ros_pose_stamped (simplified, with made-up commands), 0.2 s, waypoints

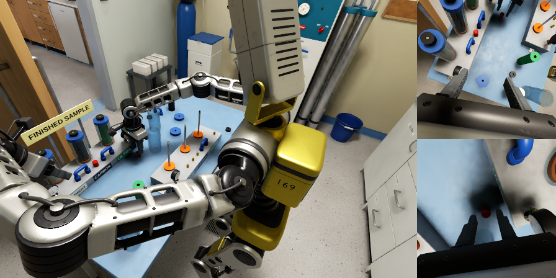R 532 24 44, 0 0 -100, 99 -16 0, 38. L 511 341 224, 8 -46 -88, -98 -17 0, 72. Base. Camera -17 498 717, 31 -69 -66, -88 -47 8
right_pose: {position: {x: 0.5322, y: 0.0243, z: 0.0442}, orientation: {x: -0.762, y: -0.647, z: -0.001, w: 0.000}}
right_gripper: {position: 0.0382}
left_pose: {position: {x: 0.5112, y: 0.3412, z: 0.2242}, orientation: {x: 0.743, y: -0.624, z: 0.186, w: 0.156}}
left_gripper: {position: 0.0720}
base: {forward: 0.0000, left: 0.0000, turn_left: 0.000}

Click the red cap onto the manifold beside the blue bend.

right_pose: {position: {x: 0.5317, y: 0.0242, z: 0.0303}, orientation: {x: -0.762, y: -0.648, z: -0.002, w: 0.000}}
left_pose: {position: {x: 0.5109, y: 0.3403, z: 0.2239}, orientation: {x: 0.746, y: -0.620, z: 0.187, w: 0.155}}
base: {forward: -0.0001, left: 0.0000, turn_left: 0.000}
